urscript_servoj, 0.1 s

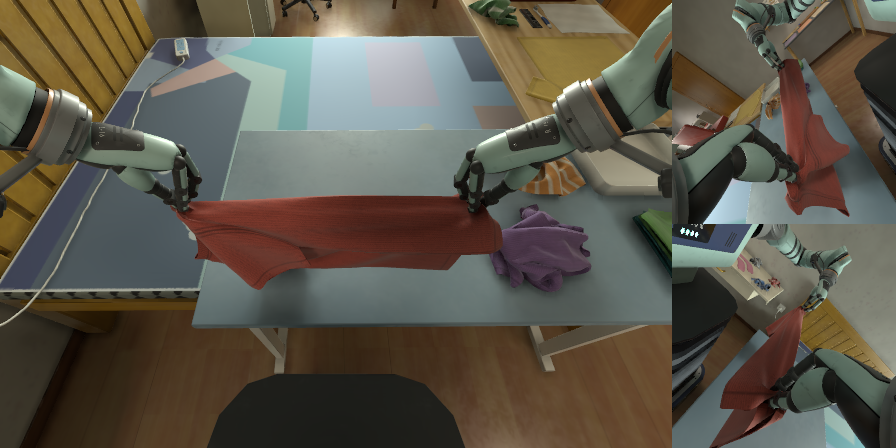R joints 53 75 -22 131 135 -89 12, 349 -170 1081, -1 0 -100, 16 99 0, 0, tips 11 33 106, 18 42 106, 4 42 106. L joints 45 81 -16 135 127 -83 23, 350 190 1080, 1 0 -100, -41 91 0, 0, tips 10 -36 105, 19 -40 105, 4 -44 107. Torso joints 256. Base. Head 0 50. Camera 126 0 1370, 55 0 -83, 0 -100 0
servoj([0.9202, 1.3077, -0.3912, 2.2844, 2.3531, -1.5471, 0.2071]) # right
rq_move(255) # right
set_thumb([0.011, 0.033, 0.106]) # right
set_index([0.018, 0.042, 0.106]) # right
set_middle([0.004, 0.042, 0.106]) # right
servoj([0.7902, 1.4094, -0.2727, 2.3634, 2.2180, -1.4564, 0.3939]) # left
rq_move(255) # left
set_thumb([0.010, -0.036, 0.105]) # left
set_index([0.019, -0.040, 0.105]) # left
set_middle([0.004, -0.044, 0.107]) # left
set_torso([0.256])
set_base([0.000, 0.000, 0.0000])
set_head([0.0012, 0.8738])

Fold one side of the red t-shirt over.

servoj([0.9771, 1.3655, -0.3639, 2.3160, 2.4300, -1.5444, 0.2645]) # right
set_thumb([0.017, 0.067, 0.088]) # right
set_index([0.015, 0.021, 0.094]) # right
set_middle([0.004, 0.031, 0.099]) # right
servoj([0.8313, 1.4743, -0.2288, 2.3863, 2.3201, -1.4589, 0.4205]) # left
set_thumb([0.016, -0.069, 0.088]) # left
set_index([0.014, -0.020, 0.094]) # left
set_middle([0.004, -0.031, 0.099]) # left
set_head([0.0026, 0.8711])
